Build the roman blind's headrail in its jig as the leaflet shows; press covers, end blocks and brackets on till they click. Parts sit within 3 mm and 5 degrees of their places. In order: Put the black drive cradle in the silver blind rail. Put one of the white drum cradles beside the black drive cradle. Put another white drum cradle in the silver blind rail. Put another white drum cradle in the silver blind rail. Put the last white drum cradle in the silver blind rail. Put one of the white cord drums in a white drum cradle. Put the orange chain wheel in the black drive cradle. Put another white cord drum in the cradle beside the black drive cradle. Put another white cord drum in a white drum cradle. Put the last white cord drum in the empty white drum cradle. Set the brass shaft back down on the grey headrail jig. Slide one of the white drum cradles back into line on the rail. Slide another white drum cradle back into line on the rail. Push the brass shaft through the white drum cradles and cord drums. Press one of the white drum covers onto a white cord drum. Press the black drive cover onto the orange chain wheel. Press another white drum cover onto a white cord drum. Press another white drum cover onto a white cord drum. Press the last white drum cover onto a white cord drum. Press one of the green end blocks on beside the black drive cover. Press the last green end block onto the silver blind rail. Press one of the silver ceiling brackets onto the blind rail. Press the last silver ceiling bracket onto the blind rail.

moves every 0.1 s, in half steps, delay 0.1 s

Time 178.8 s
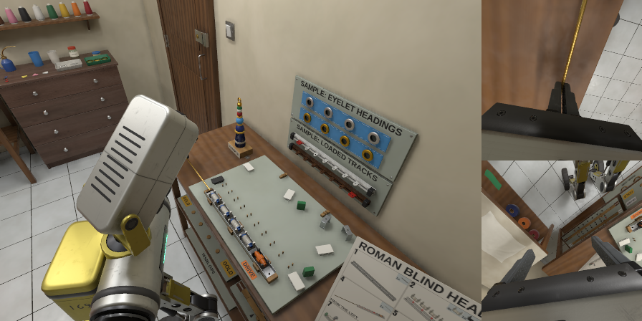C540 R499640266500600500489500599110e465618211 L428704500500600500415500447004e382653445

L500500500
hold
L502498499
L505498493501500502500
L508500488
L512500483501500502500
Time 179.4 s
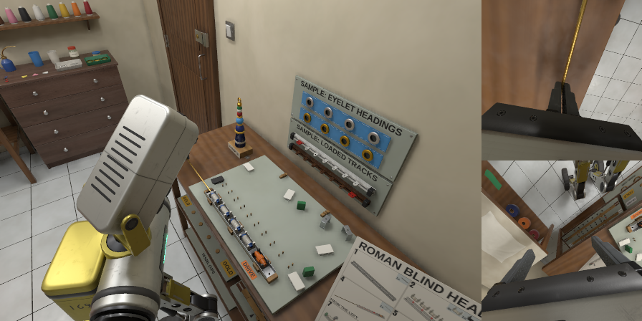C540 R499640266500600500489500599110e465618211 L429704500500600501415500447004e382653445

L515500477
L517498473
L519498469e495508494
L530500455e498514494
L545498438
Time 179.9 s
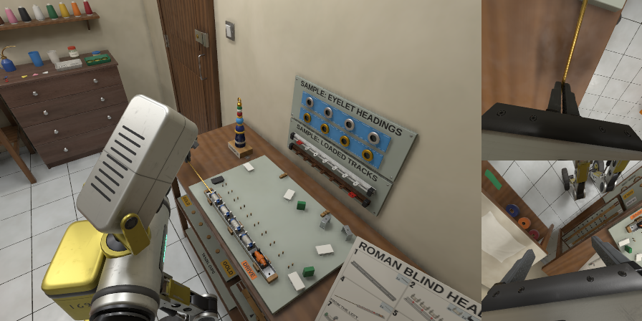C540 R498639267500600500489500599110e466618212 L431704495497600504416500446005e380653444

L544496436
L532500448
L531502452
L531500452e503508500
L531498452e503510500
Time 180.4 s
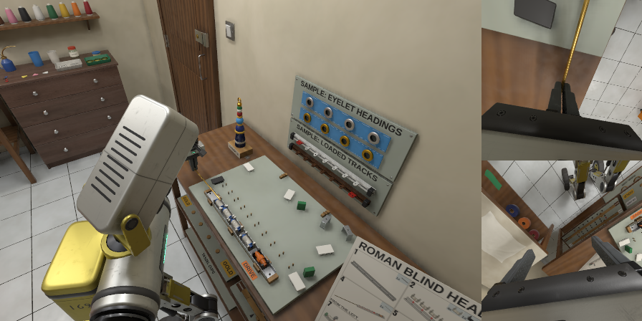C540 R499640266500600500489500599110e465618211 L442704479499600501415500447005e380654443

L531500452e505504503
L531500452e508502507
L531500452e509502508
L531498452e510500510
L531498452e514502511
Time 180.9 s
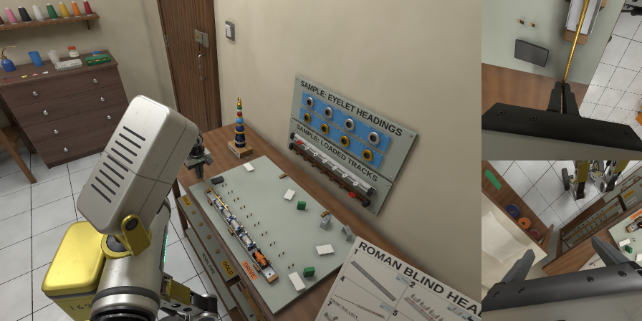C540 R499640266500600500489500599110e465618212 L450704466499600501415500447005e381655444

L531500452
L531500452
L527500457
L522500464
L514500479
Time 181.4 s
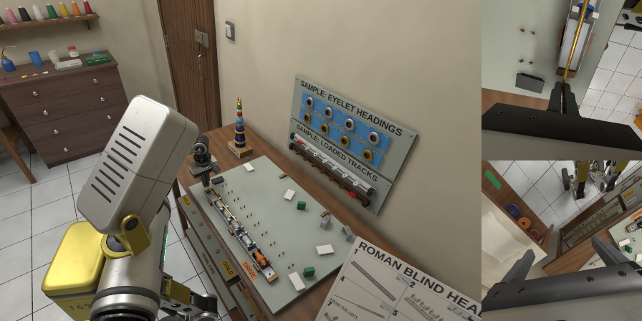C540 R499640266500600500489500599110e465618212 L458704453500600501415500447005e386654448

L507502492503500500513
L503502497
L502500499501500502500
L500500500
L497500503
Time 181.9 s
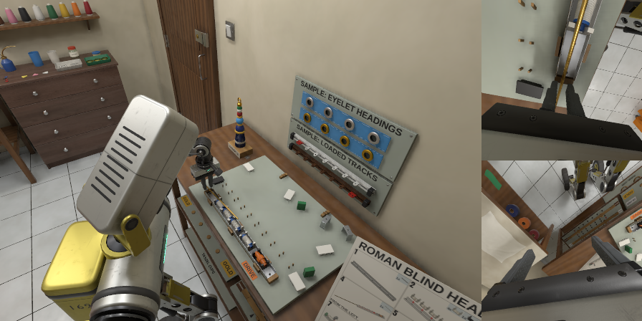C540 R499640266500600500489500599110e465618211 L459704451499600501415500447018e388654449

L492500512e491510492
L483500527
L471500547
L459500564e474504477
L454502571e474506477
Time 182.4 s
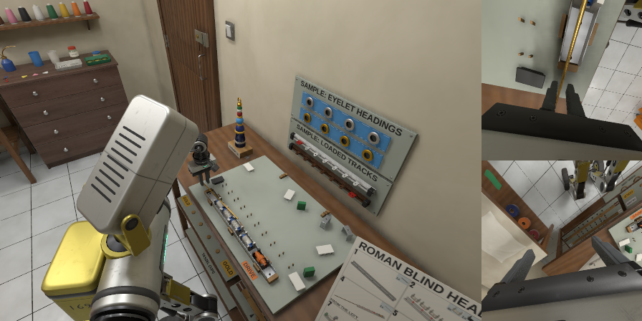C540 R499640266500600500489500599110e465618211 L454704459499600501415500447018e385655447

L454502573e481502482
L454500573e484498487
L457500568e491498492
L468500552
L478500533
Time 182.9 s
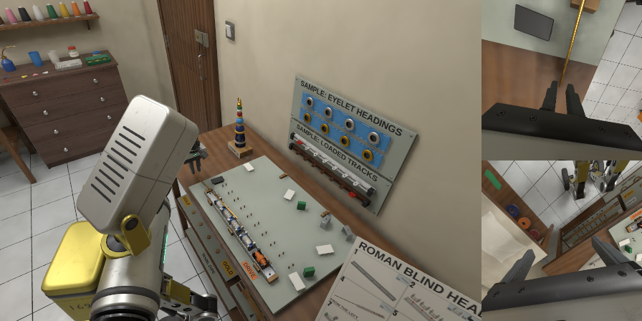C540 R499640266500600500489500599110e465618211 L442704478499600501415500447018e380655443

L490500516
L497500505
hold
hold
L507490489
L514480476e497484503
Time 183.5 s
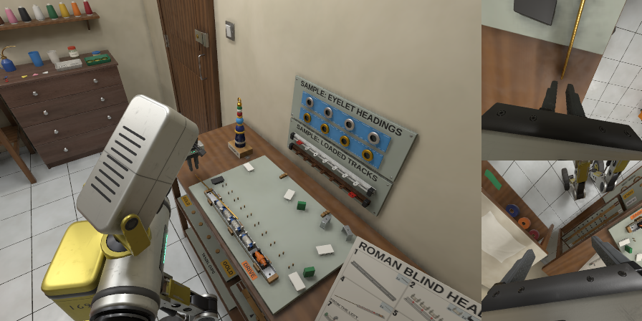C540 R499640266500600500489500599110e465618211 L440704481499600501415500447018e380655443

L529468456499500498500e501476507
L542462435496500498500e506484511
L553474419491500495500e513498513
L559490411487500493500e514506514
L561498407485500491500e522508518
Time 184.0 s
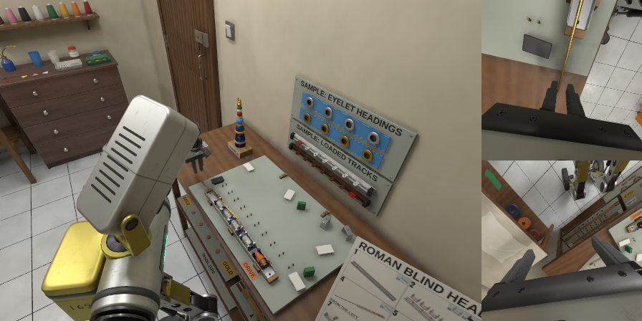C540 R499640266500600500489500599110e465618212 L449697467501600498415500447018e381651445

L561502407484500490500e525508518
L559502411484500490500e528502521
L554502417485500491500e532500523
L541502439489498493500
L525500461493498495500
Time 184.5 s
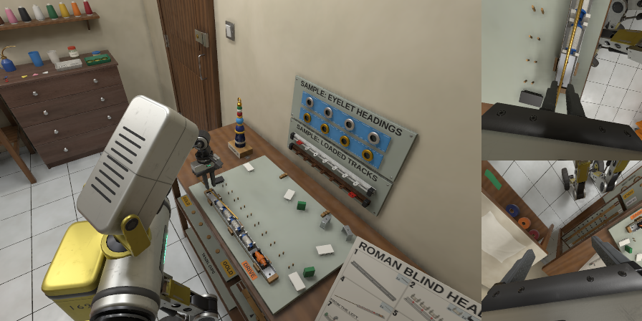C540 R499640266500600500489500599110e465618212 L465697442509598485415500447018e389652450

L512500483
hold
L500500500
L500500500
hold
L501510502
